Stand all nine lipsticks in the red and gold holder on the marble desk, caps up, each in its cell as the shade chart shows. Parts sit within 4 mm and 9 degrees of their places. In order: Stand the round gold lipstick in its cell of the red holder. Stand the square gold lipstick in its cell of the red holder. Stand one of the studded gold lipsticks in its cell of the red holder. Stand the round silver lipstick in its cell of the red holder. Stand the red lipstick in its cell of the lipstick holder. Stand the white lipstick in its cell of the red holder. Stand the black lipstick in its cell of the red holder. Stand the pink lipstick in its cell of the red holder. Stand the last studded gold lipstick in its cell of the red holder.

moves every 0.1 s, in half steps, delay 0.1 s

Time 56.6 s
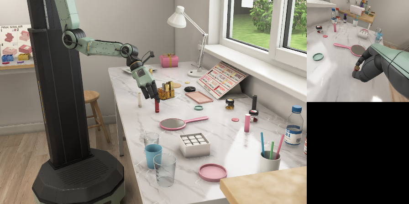C519 R501618596535593507520500402009t520537649i521577650m508553590r486548580e395553660

Rt499500500i499500500
Rt500506498i500493498m500500498r500500498
Rt501513496i502487496m500499496r500500496
R500498500t502518494i503482494
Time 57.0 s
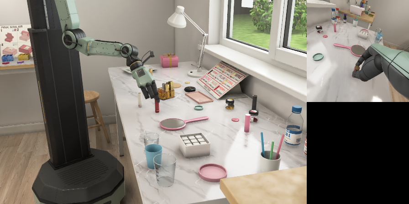C519 R501618596535593507520500402006t519538649i521575650m508553589r486548580e395553660

R500486500m500500496r500500496
R501470502t502518494i503483494m500500496r500500497
R501454506500498500500m500500496r500500497
R504444514500496500500m500500496r500501497
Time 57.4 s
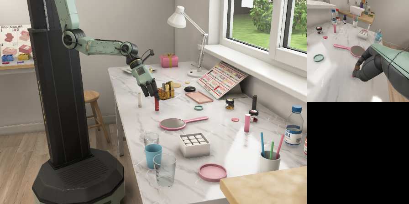C519 R501614596535593507520500402004t520540648i521573650m508552584r486548574e395553660

R510444531501490497500m500500496r500501497
R516448550500482496500
R522450562500478496500m500500496r500501497
R524452571503476497500
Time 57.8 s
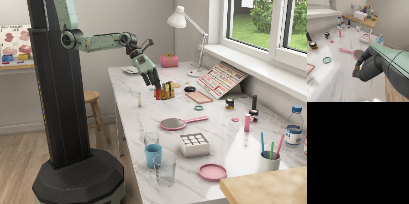C519 R502604601536593509525500403004t520540648i521573650m508552580r486549571e392554662

R526458576502474499500
R528466580501474502500m500502499r500501498
R527478578501476502500
R525490572501478502500
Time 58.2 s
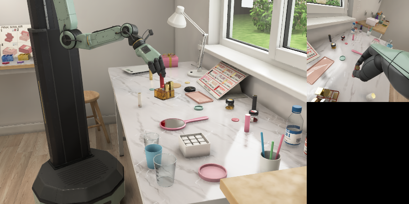C519 R509593620534592517545499411004t520540648i521573650m509553576r486550568e391554663

R522500562499482503500
R518502549499486503500
R511504533501490502500
R507502519500494500500
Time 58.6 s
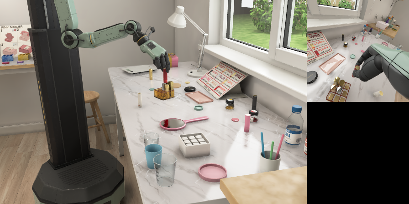C519 R513592634530593520557499418005t520540648i521573650m509554576r486551567e393554664

hold
R499500503502498499500
hold
hold
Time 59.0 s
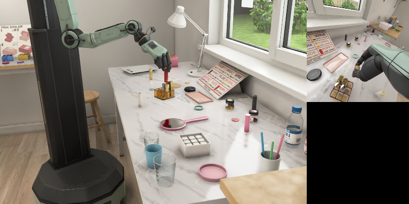C519 R514592636529593521559500419005t520540648i521573650m509554576r486551567e393554664

hold
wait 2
R492500510
R484498523501502502500
R482500524
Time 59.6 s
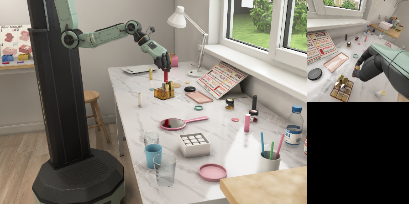C519 R513592637529593521559500419005t520540648i521573650m509554576r486551567e392554664

R487506519
R492524510
R497540503
R500548500
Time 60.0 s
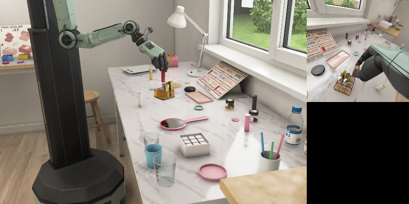C519 R510595641529593521558500419005t520540648i521573650m509554576r486551567e389554665

R500548500
R500538500
R500528500
R500520500
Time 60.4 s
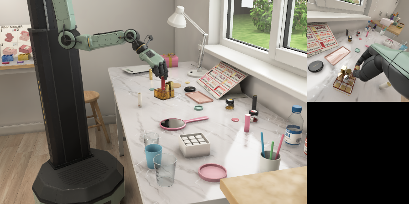C519 R510605641529593521559501419005t520540648i521573650m509554576r486551567e388554666

R500514500
R499508498
hold
hold
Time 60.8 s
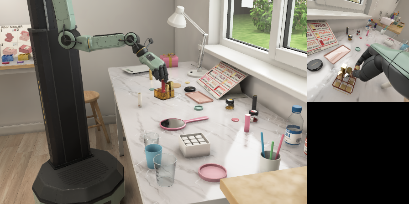C519 R510608641529593521559501419005t520540648i521573650m509554576r486551567e388554666

hold
R500508500
R500520500
R500526500
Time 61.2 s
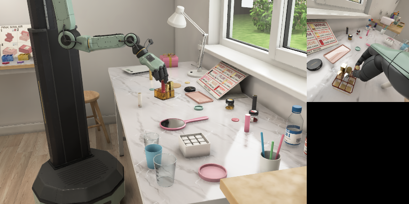C519 R510610641529593521559501419005t520540648i521573650m509554576r486551567e388554666

R500528500
R500524500
R500520500t502513497i502487496
R500512500t501504499i501495499
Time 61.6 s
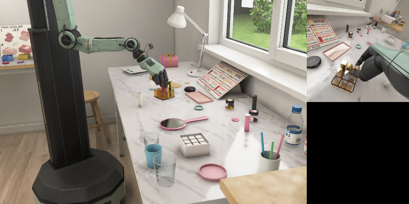C519 R510615641529593521559501419005t520540648i521573650m509554576r486551567e388554665

Rt500499500i500501500
R500500500
Ri500501500
R500500500t500500499
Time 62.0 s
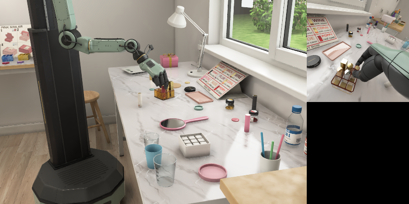C519 R510617641529593521558501419008t520538648i521575650m509554576r486551567e389554665

Rt500498500i500502500
Rt500498500
hold
Rt500498500m500499504r500499504
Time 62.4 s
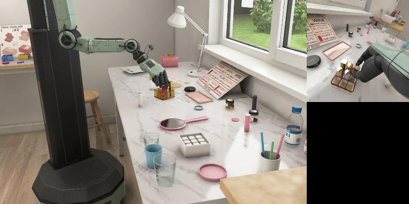C519 R510617641529593521558501419010t519537648i521577650m509554576r486551567e389554665

R500498500i499501500m500498508r500499506
R500486500t500498500m500498509r500499506
R498470501t500497500i499502500m500498505r500499507
R494458496500502500500t500494501i499505500m499499504r500499506
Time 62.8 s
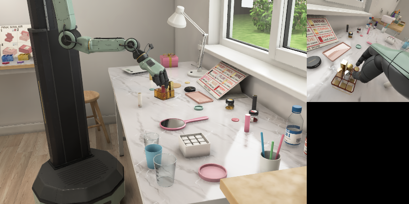C519 R510615641529593521559500419011t519535648i521578650m509552583r486550573e388554665

R490454492500506500500i499505500m499500503r500499505
R478464486500514500500
R467482480501520497500t500498500m500501502
R456496472501526497500m500501502
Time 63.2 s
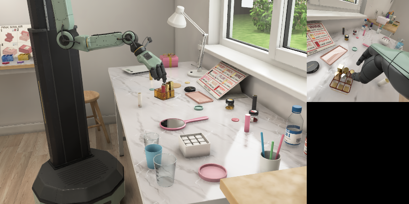C519 R508606639530593520554500416019t519530649i520583650m508552587r486549579e386554666

R447502467501532497500
R445502466501534497500
R442502465500532500500
R442500465500534500500
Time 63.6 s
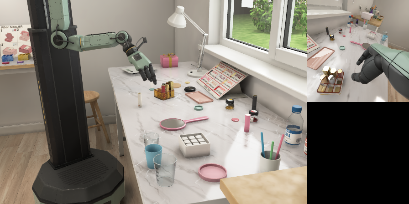C519 R495606631537592512530500405021t519529649i520584650m508552589r486549579e377554667

R443500467500534500500
R444498469499534503500
R445500471497534503500
R450506472497532503500
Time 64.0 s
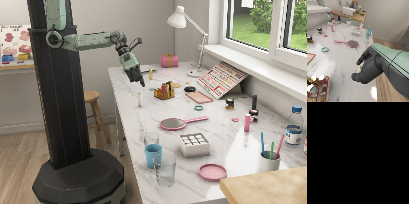C519 R484605624539592504508501400021t519529649i520584650m508552589r486549579e371554669

R454510477500530504500
R463512482500526504500
R474512486500520504500
R482510490502514504500
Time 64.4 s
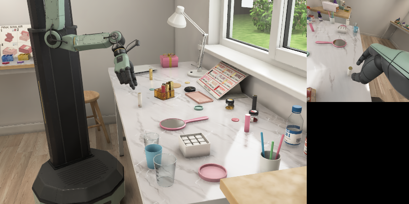C519 R473607618536593494483500401021t519529649i520584650m508552589r486549579e369553669

R489506494501508502500
hold
hold
hold
hold
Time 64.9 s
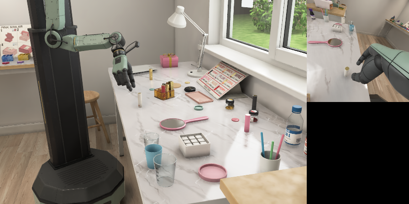C519 R470608617535593492478500402021t519529649i520584650m508552589r486549579e369553669

hold
R514512496
R527524492t500503500i500498500
R532532492t500506500i500494500
R532534492
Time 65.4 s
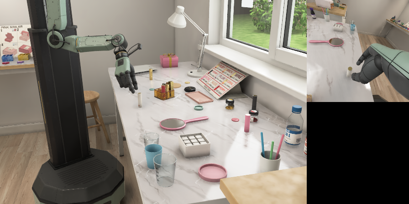C519 R474612616535593492478500402019t519530649i520583650m508552589r486549579e372554669

R525528493t500505500i500494500
R518518496t500504500i501494500
R508508498t500504500i501494500
Rt500505500i501494500
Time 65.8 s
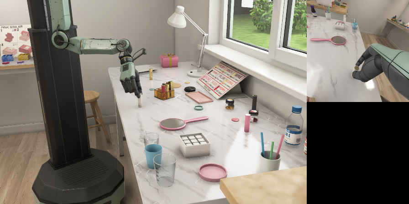C519 R479617615535594492478500402010t519536649i521577650m508553589r486549579e379554667

R500500500t500502500
Rt501507498i501493498m500500499
Rt501514495i502486495m500500496r500500497
Rt502520493i503481493
Rt502519494m500500496r500500496
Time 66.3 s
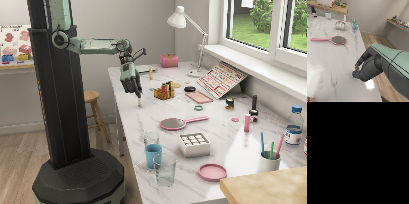C519 R480618615535593492478500402006t519538649i521572650m508553588r486549579e379554667

Rt502519494m500500496r500500497
R500498500i503481493m500500496r500500497
R500486500m500500496r500501497
R500470500
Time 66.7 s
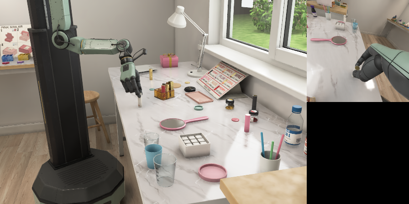C519 R480618615535593492478500402005t519539648i521572650m508553583r486549574e379554667

R504454505499500498500m500500496r500501497
R510442513
R523442527499498498500m500500497r500501497
R539448542499494498500m500501497r500501497
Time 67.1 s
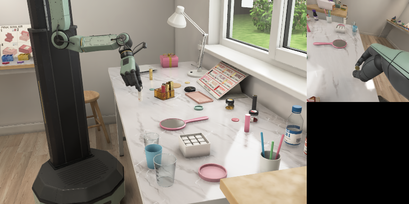C519 R481608616535593492478500402005t519539648i521572650m508553579r486550571e379554667

R551450554499492498500
R556450560501492497500
R556458560502490499500
R553470557501490502500
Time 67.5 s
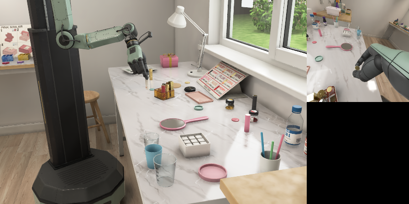C519 R490598626537592493482499402005t519539648i521572650m508554576r486551568e385554666

R545484550502490504500
R536494541502492504500
R526500528501494502500
R516502517
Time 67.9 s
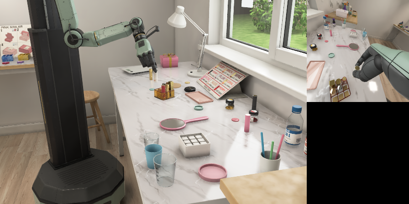C519 R501592639536593496490499401005t519539648i521572650m508554576r486551568e395554667

R506502508
hold
hold
hold
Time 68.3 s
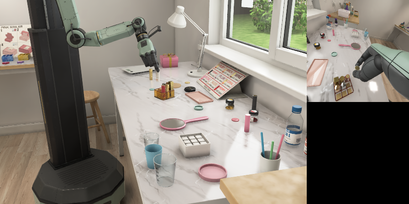C519 R503592641536593496491499400005t519539648i521572650m508554576r486551568e397553667

hold
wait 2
R506498513
R512498525503498501500
R514500526
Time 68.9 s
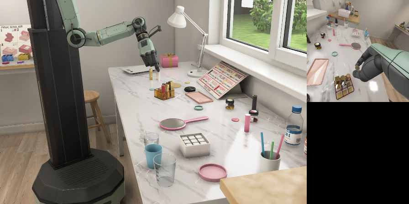C519 R504592643536593497491500400005t519539648i521572650m508554576r486551568e397553668

R512506521
R506522513
R502538504
R498548501
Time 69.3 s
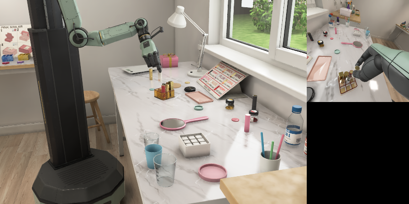C519 R506596647536593498492500400005t519539648i521572650m508554576r486551568e400553668

R498548501
R500540500
R500528500
R500520500
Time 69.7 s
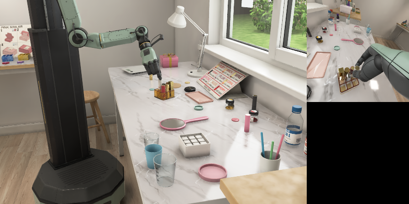C519 R506605647536593498492501400005t519539648i521572650m508554576r486551568e399553668

R498514501
R500506500
R500502500
hold
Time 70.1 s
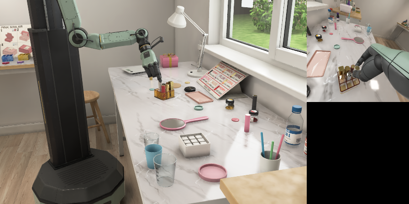C519 R506608647536593498492501400005t519539648i521572650m508554576r486551568e399553668

hold
R497510499t503519494r500501499
R496520500
R496526500
R498528501
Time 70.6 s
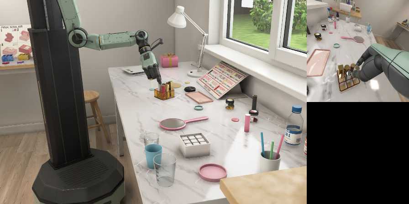C519 R506610647536593498492501400005t519539648i521572650m508554576r486552567e399553668

R500526500
R500518500t502515496i502486496
R500510500t501505499i501495499
R500506500t500499500i500501500
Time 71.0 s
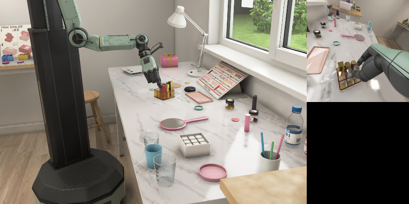C519 R506616647536593498492501400005t519539648i521572650m508554576r486552567e399553668

hold
Rt500499500
Ri500501500
Rt500497500i499503500
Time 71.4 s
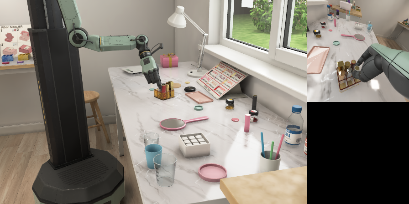C519 R506617647536593498492501400009t519536649i521574650m508554576r486552567e399553668

Rt500497499i499504499
hold
Rt500499500i500502500m500499506r500498505
Rt500500501m500499505r500496508
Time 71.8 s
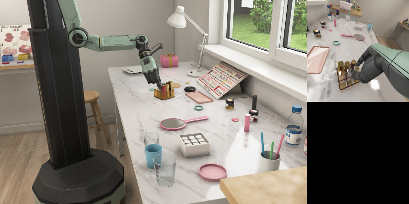C519 R506617647536593498492501400013t519534648i521577650m508554576r486552567e399553668

Rm500499509r500498509
R500488500r500499507
R500474500i499501500m500501505r500500505
R501454497t500496500i499504500m500500503
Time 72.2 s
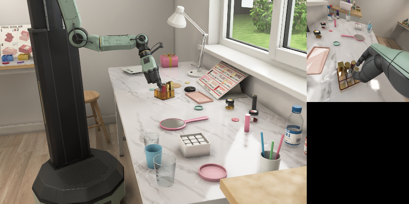C519 R506615647536593498492501400013t519534649i521578650m508552585r486549577e399553668

R503436492t500495500i499505500m500500503
R510426480499500498500
R522422466497500495500m500500502
R525420458499500494500
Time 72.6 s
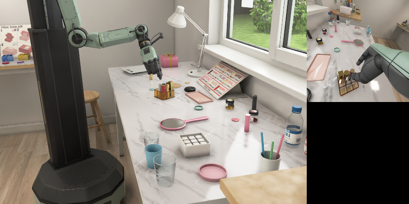C519 R507600644537593497492500400020t519529649i520583650m508553588r486548579e399553668

R524418456499498494500
R522426461499498494500
R517438470
R513452476499500498500
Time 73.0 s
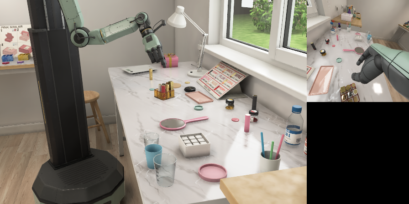C519 R512585635541591498493501400020t519529649i520583650m508553589r486548579e403552667

R510466484499500498500
R507482490
hold
hold
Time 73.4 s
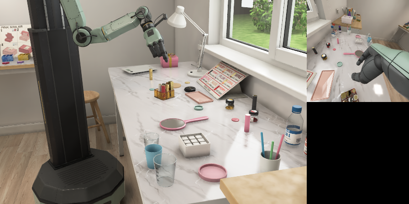C519 R515577631542591498493501400020t519529649i520583650m508553589r486548579e407552666

hold
B502500497
B507500490
B513500480
B518499470
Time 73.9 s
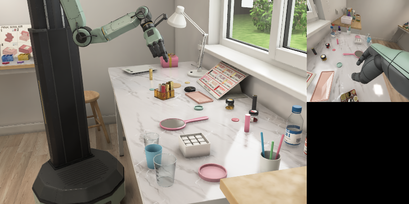C519 R515577629542591497492500400020t519529649i520583650m508553589r486548579e407552664

B523499461
R500500496 B529499455
B533498449
R498500496 B536498443
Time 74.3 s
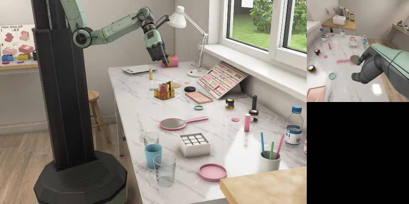C519 R514577606541591493482500402020t519529649i520583650m508553589r486548579e411552652

B539498440
B541497436
B542497434
B543497436
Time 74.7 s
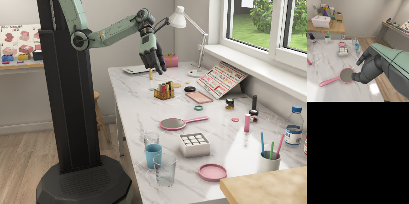C519 R506577566539591485464500407020t519529649i520583650m508553589r486548579e413552631

B542497437
B541497439
B538497443
B535498448
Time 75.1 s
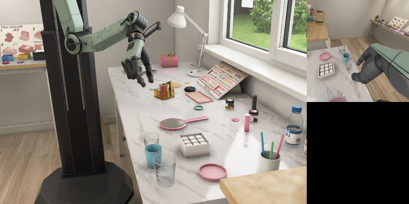C519 R492577530536591479448501414020t519529649i520583650m508553589r486548579e412552608

B532498455
B527498461
B522499468
R502498504 B516499477
